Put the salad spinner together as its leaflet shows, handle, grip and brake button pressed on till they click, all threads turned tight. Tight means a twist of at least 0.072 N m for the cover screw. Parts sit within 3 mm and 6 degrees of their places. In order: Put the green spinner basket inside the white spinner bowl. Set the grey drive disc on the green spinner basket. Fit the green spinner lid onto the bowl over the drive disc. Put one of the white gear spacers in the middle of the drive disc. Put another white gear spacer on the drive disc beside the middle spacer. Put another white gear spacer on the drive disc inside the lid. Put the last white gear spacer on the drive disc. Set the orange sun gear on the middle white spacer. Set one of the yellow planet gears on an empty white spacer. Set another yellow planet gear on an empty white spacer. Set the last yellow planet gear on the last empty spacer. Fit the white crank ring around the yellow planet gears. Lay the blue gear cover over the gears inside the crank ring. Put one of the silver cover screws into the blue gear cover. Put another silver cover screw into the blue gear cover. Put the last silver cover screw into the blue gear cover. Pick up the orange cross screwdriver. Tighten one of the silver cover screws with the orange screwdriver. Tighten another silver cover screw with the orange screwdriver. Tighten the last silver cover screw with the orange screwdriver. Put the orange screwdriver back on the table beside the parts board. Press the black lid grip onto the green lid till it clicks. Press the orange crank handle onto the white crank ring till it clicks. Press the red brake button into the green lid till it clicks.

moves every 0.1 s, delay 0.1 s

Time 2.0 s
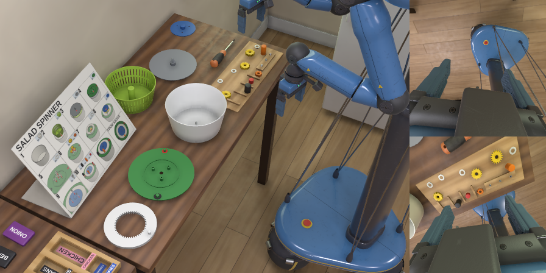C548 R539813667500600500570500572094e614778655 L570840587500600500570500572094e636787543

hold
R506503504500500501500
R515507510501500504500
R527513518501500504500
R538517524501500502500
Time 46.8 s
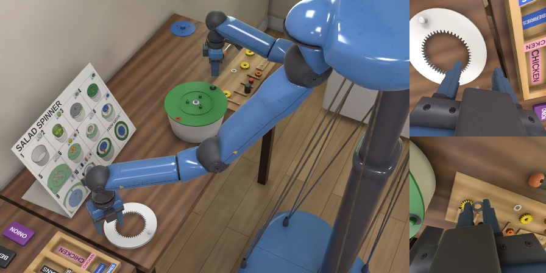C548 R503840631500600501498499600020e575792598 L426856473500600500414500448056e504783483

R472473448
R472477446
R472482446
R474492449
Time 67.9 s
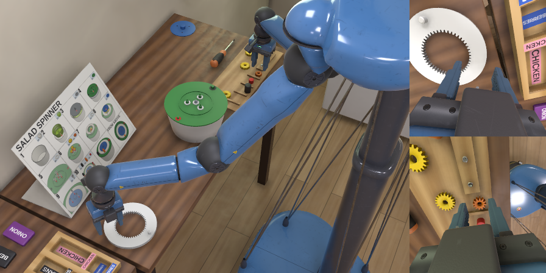C548 R550857660500600500587500451038e599798596 L426856473500600500414500448056e504783483

R500504499500492499500
R499509499500484500500
R499511499500480500500
R499512499501480500500
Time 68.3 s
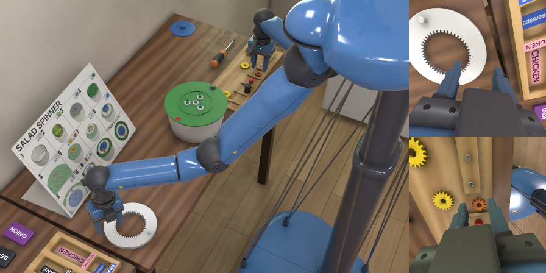C548 R549859659500600500592500462038e598798596 L426856473500600500414500448056e504783483

R499512499500488500500
R500511499500496500462
R500507500
hold
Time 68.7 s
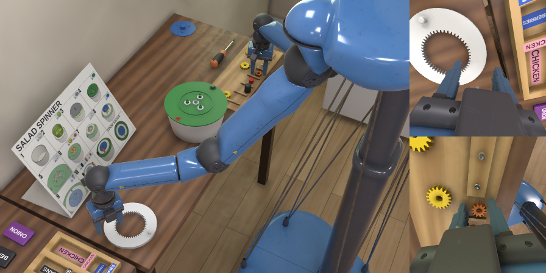C548 R549865659500600500598500480038e598798596 L426856473500600500414500448056e504783483

hold
hold
hold
hold
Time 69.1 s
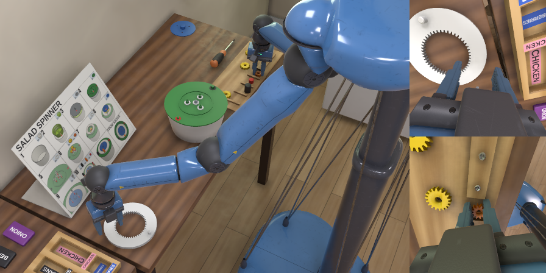C548 R549865659500600500598500480020e598798596 L426856473500600500414500448056e504783483

hold
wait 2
R501493500
R499484498
R492473491500501500500
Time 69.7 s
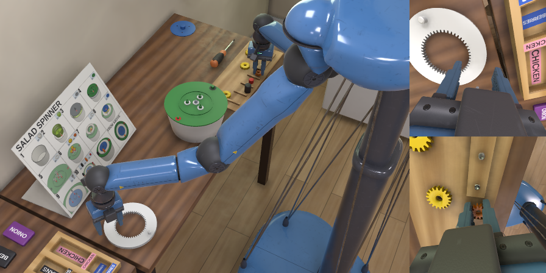C548 R549862659500600500598500480020e599798596 L426856473500600500414500448056e504783483

R483465481500502500500
R472465470500503500500
R464469461499504500500
R461473457499504500500
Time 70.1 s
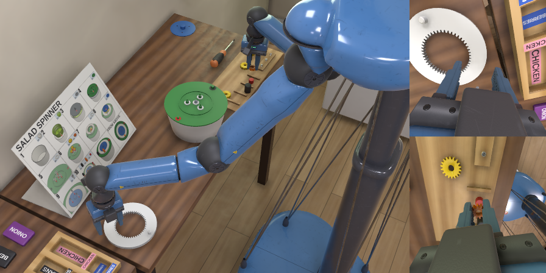C548 R538847646500600501597500475020e597799594 L426856473500600500414500448056e504783483

R460475456499504500500
R459477455499505500500
R458478455500505501500
R457479455500505501500
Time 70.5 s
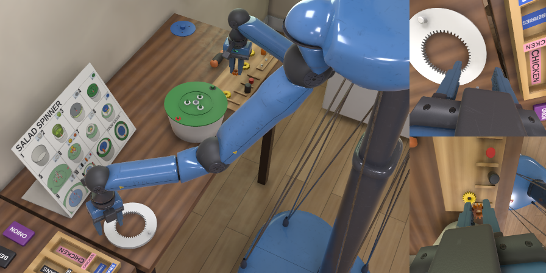C548 R523838629501600501595500470020e593798593 L426856473500600500414500448056e504783483

R457480454499505501500
R457483453499505502500
R457486453500505502500
R458491454500504500500
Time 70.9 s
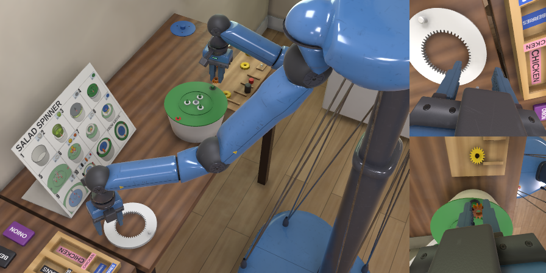C548 R502829606499600501592502462020e578794591 L426856473500600500414500448056e504783483

R461498457499504499500
R472508469499503499500
R483516482499502500500
R492512492
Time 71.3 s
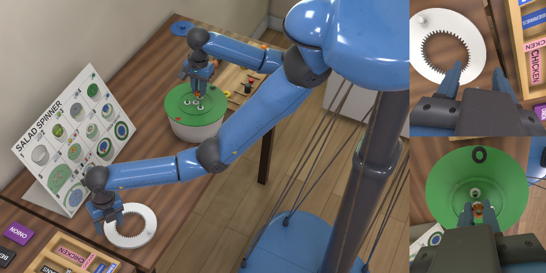C548 R490832592501600500591500458020e568790587 L426857473500600500414500448056e504783483

hold
hold
hold
R500502500
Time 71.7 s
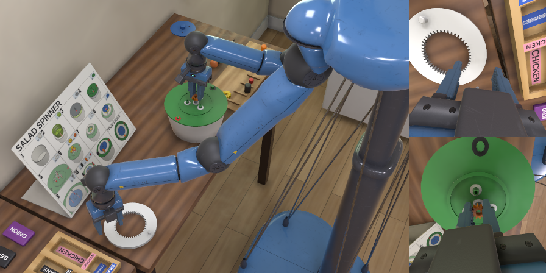C548 R489833591500600500590500457020e568790587 L426856473500600500414500448056e504783483

R500505500
R500510500
R501512501
R501508501
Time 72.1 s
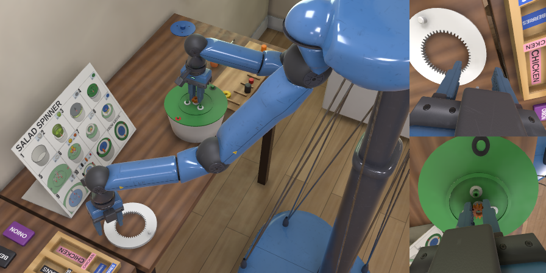C548 R489837591500600500590500457020e568791587 L426856473500600500414500448056e504783483

hold
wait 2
R500500499500500500510
R500500500500500500506
R500499500
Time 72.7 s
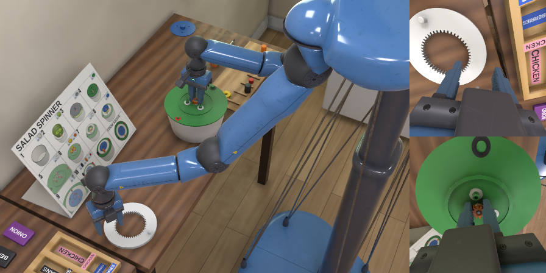C548 R489838591500600500590500457020e568791587 L426856473500600500414500448056e504783483

hold
R500496500
R501489500
R503480503500496500526
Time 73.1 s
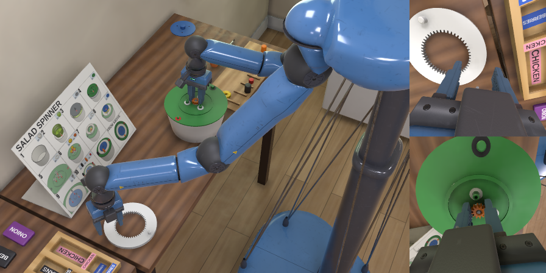C548 R489836592500600500590500457026e568791587 L426856473500600500414500448056e504783483

R506471509500489501500
R513473518501479502500
R520485528502468504500
R524497534502460503500
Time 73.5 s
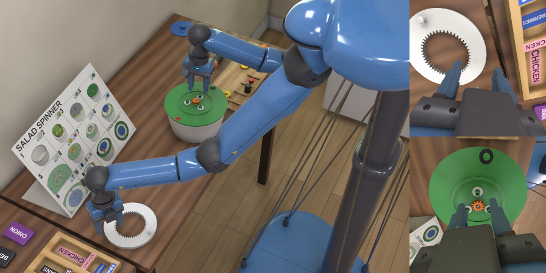C548 R493826597497600501598503480052e572792589 L426856473500600500414500448056e504783483

R526504536502458501500
R526509535502457498500
R526513534502457496500
R525521533501459496500
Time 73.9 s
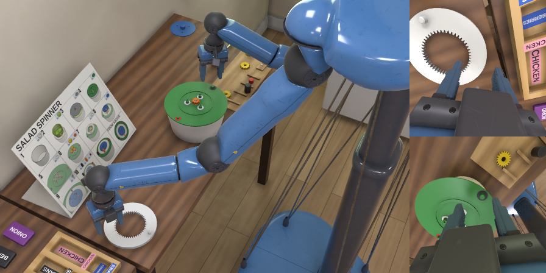C548 R504828613496600500590503543052e580795593 L426856473500600500414500448056e504783483

R524531531500461497500
R520540526500467498500
R515547519501477499500
R509545511501486500500
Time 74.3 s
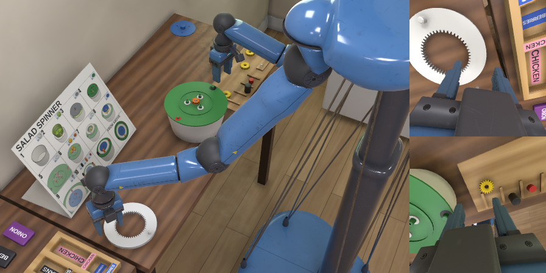C548 R513840624500600499560501580052e585796594 L426856473500600500414500448056e504783483

R504537505
R500524501500498500500
hold
R500501500
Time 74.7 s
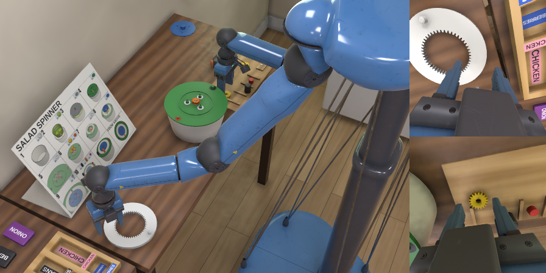C548 R515857628500600499549500587052e587797594 L426856473500600500414500448056e504783483

hold
hold
hold
R500509500
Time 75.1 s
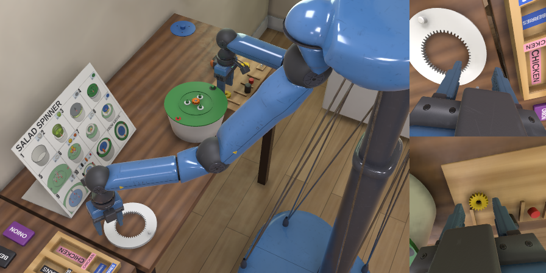C548 R515857628500600500549500587052e587797594 L426856473500600500414500448056e504783483

R500518501
R500518501
R500513500
R500507500
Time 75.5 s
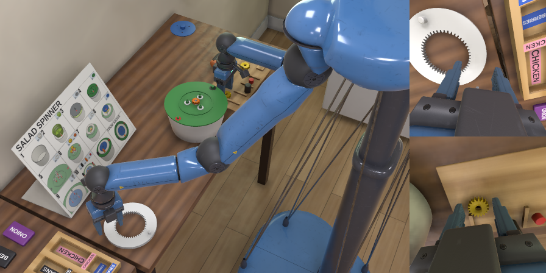C548 R515864628500600500549500587052e587797594 L426856473500600500414500448056e504783483

hold
hold
R501500500501500500460
R500500500501500500460
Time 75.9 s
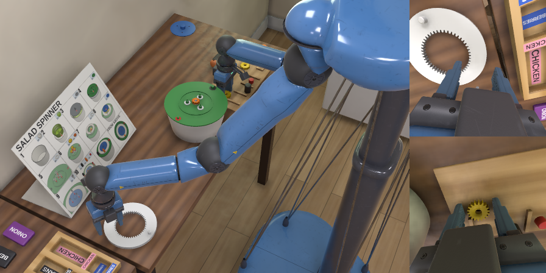C548 R515865628500600500549500587052e587797594 L426856473500600500414500448056e504783483

R500500500500500500460
R500499500500500500460
R500500500500500500466
hold
